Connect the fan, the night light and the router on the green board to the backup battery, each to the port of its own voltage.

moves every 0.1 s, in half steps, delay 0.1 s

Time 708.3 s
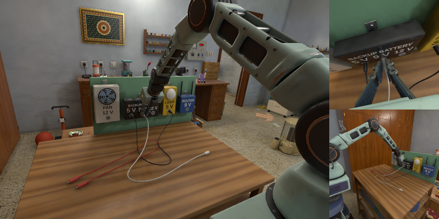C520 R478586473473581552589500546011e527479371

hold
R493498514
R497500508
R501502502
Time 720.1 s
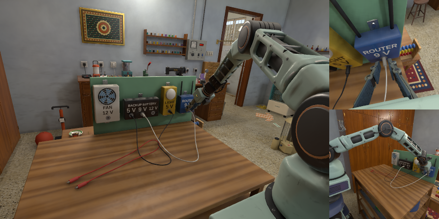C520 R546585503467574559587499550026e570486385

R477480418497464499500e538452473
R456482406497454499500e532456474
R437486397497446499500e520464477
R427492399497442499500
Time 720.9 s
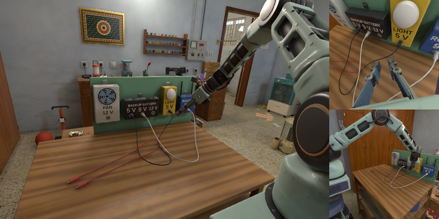C520 R522579463438576521531499595026e575474378

R411506407497440497500
R411506409499440498500
R413508412499442498500
R411510413499444498500e441518510
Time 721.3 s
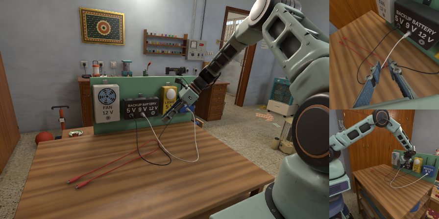C520 R502580443437577492486499599026e566476380

R409510414499446498500
R409510417499450498500
R412512420499454498500
R409516417501456497500
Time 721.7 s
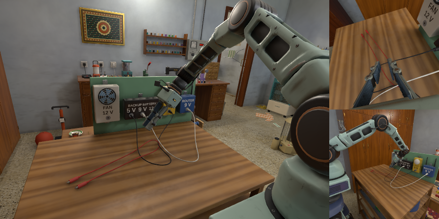C520 R483583425447578468448500586026e552481381

R409516419502460499500
R408518421500468500500
R411522422500476500500
R409524423500488500500
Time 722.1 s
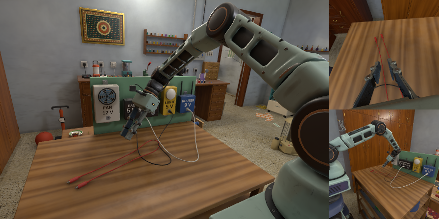C520 R462587407458579455427500568026e538486380

R410528425
R420530431e449508480
R428532441
R442534452
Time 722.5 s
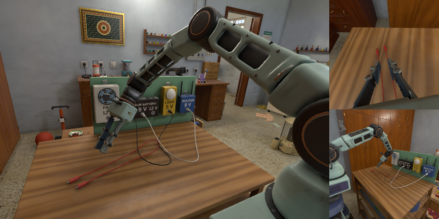C520 R443593391460579453424501565026e526489376

R457534465501500502500
R471528476
R483524483
R492512493
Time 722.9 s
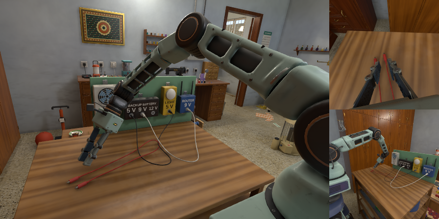C520 R435600384460579453424500565026e521493375

hold
hold
hold
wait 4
R493510494
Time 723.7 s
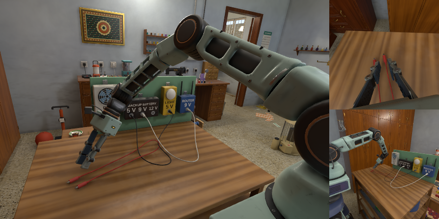C520 R434601383460579453424500565026e521493375

R485522487
R483532483
R485534487
R489530490500498500500
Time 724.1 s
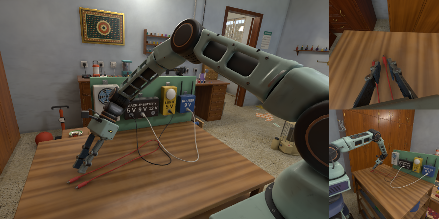C520 R432606380460579453424500565026e518498375

R490524492
R492518493
R495510494
hold
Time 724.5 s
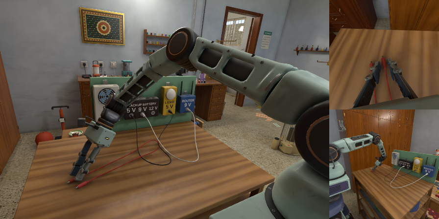C520 R429611379460579453423500564026e516501375

R499502498
hold
R500500500500500500474
hold
hold
